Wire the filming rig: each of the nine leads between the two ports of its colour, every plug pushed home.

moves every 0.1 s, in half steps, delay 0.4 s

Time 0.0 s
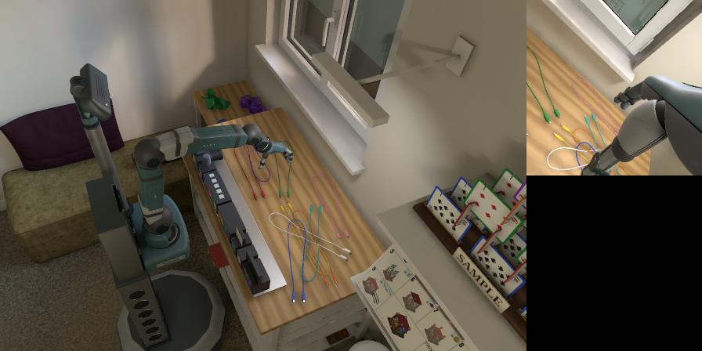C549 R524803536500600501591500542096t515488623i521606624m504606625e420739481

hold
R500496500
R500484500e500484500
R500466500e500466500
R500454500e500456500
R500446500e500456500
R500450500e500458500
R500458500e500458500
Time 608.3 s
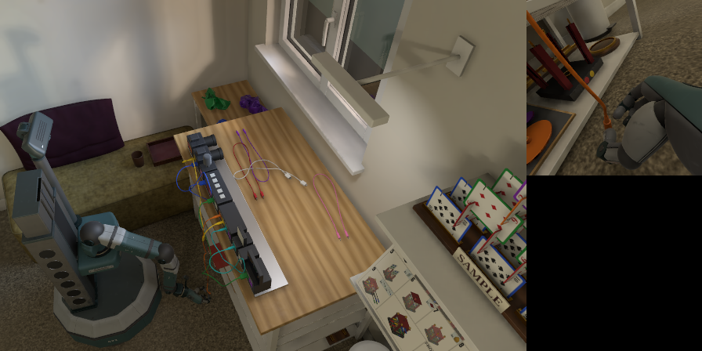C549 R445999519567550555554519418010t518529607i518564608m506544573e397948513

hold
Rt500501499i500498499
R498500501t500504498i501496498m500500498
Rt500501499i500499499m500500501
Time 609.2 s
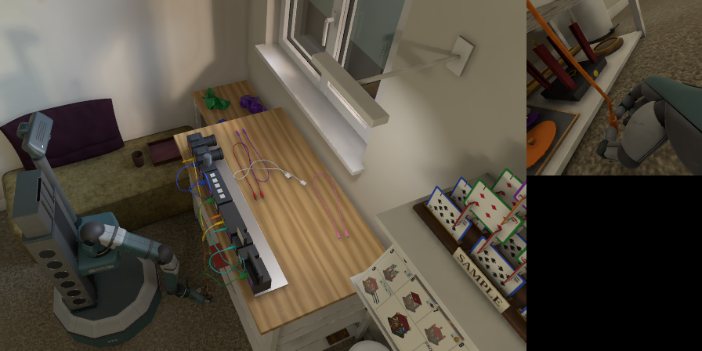C549 R447999520569546556555518418006t518532605i518562607m506544573e396951514

Rt500503501i500497501
Rt500503501i500497501
Rt500504501i500496501
Rt500503500i500495500
Rt500499499i500499499
Rt501501498i501498498m500500498
Rt501502497i501497497m500500497
hold
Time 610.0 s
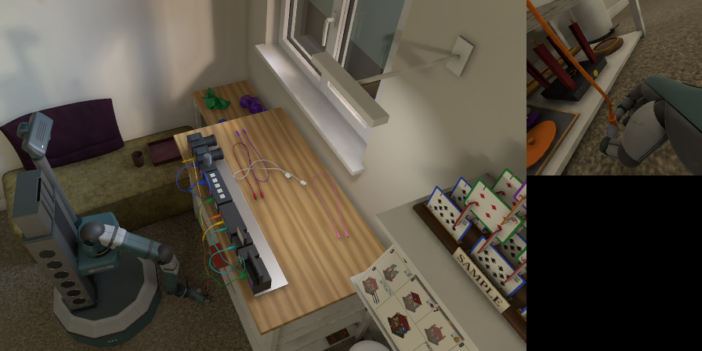C549 R447999520569547556555518418001t518535607i518559608m507543574e396951514

Rt500503499i500496499m500500497
Rm500500497
Rm500500497
Rt500504499m500500497
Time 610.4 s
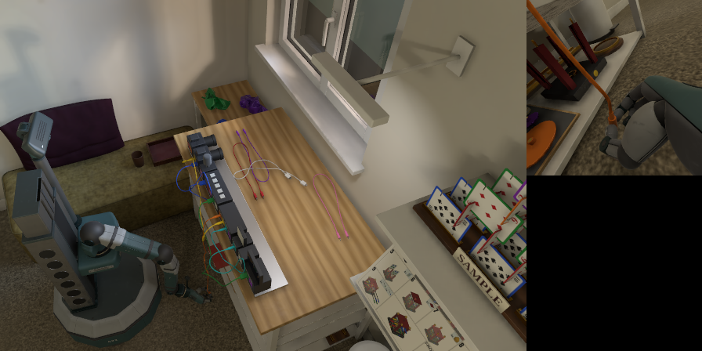C549 R447999520569547556555518418000t518535606i519558607m507544573e396951514

hold
Ri501496498m500500497
hold
Rt501505498m500500497
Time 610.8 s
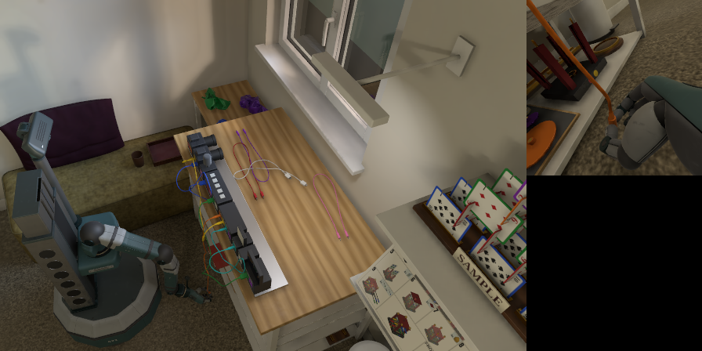C549 R447999520569547556555518418000t518535606i518557608m507544569e396951514

hold
Rt501506497i501494496m500501498
Rt501513493i502488492m500501500
Rt502520488i504481487
Rt503522486i503480485
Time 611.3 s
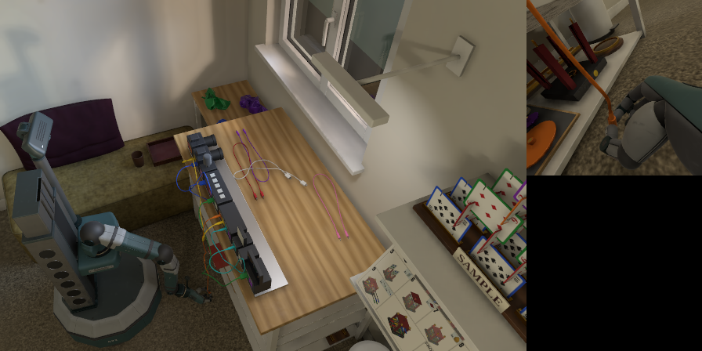C549 R447999520569547556555518418000t518535606i519557608m507544565e396951514

Rm500500499
Rt505521487i503479484
hold
hold
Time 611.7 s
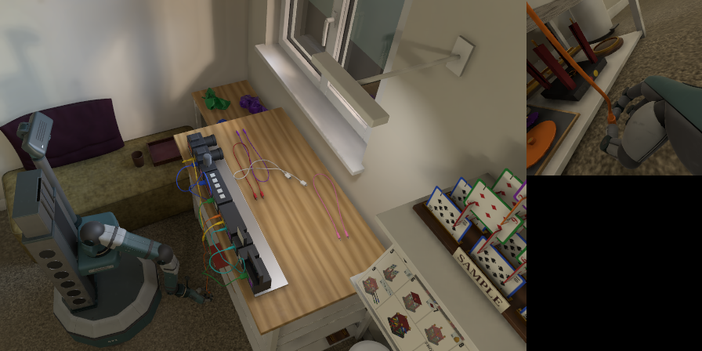C549 R447999520569547556555518418000t517536606i522557608m507545564e396951514

hold
hold
hold
hold
